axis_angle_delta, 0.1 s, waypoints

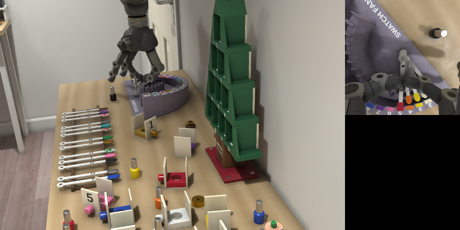R 808 90 49, 0 0 -100, -23 97 0, 1, tips 0 -14 158, 30 108 170, 0 11 160, -30 108 170. Camera -6 -944 513, 61 68 -41, 72 -69 -6

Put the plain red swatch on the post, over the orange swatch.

position: 0.0 0.0 -0.9; rotation: 0.21 0.96 -0.20 0.3; gripper: 0.0; thumb: 0.0 0.2 -0.1; index: 0.0 0.0 0.0; middle: 0.0 -0.4 -0.2; ring: 0.0 0.0 0.0
